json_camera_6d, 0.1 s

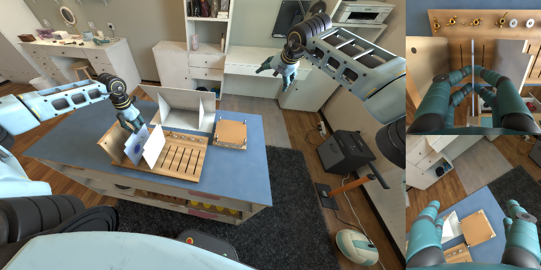R 293 -241 556, 14 5 99, 76 64 -14, 112, tips 19 -66 131, 19 66 131, -19 66 131, -19 -66 131. L -309 -28 629, 0 64 76, 98 16 -14, 0, tips 19 5 130, 19 -7 131, -19 -6 130, -19 6 130. Base. Head 17 50. Camera 1425, 0 -64 -76
{"right": {"position": [0.293, -0.241, 0.556], "rotation": [0.634, -0.771, -0.055, 0.760, 0.635, -0.140], "gripper": 0.112, "thumb": [0.019, -0.066, 0.131], "index": [0.019, 0.066, 0.131], "middle": [-0.019, 0.066, 0.131], "ring": [-0.019, -0.066, 0.131]}, "left": {"position": [-0.309, -0.028, 0.629], "rotation": [0.211, -0.748, 0.629, 0.977, 0.161, -0.137], "gripper": 0.000, "thumb": [0.019, 0.005, 0.130], "index": [0.019, -0.007, 0.131], "middle": [-0.019, -0.006, 0.130], "ring": [-0.019, 0.006, 0.130]}, "base": [0.000, 0.000, 0.000], "head": [0.295, 0.866]}

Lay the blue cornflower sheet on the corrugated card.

{"right": {"position": [0.293, -0.241, 0.556], "rotation": [0.635, -0.771, -0.055, 0.759, 0.635, -0.140], "gripper": 0.112, "thumb": [0.019, -0.066, 0.131], "index": [0.019, 0.066, 0.131], "middle": [-0.019, 0.066, 0.131], "ring": [-0.019, -0.066, 0.131]}, "left": {"position": [-0.309, -0.032, 0.626], "rotation": [0.210, -0.748, 0.629, 0.978, 0.160, -0.137], "gripper": 0.000, "thumb": [0.019, -0.024, 0.109], "index": [0.019, 0.033, 0.094], "middle": [-0.019, 0.034, 0.095], "ring": [-0.019, -0.034, 0.095]}, "base": [0.000, 0.000, 0.000], "head": [0.295, 0.866]}
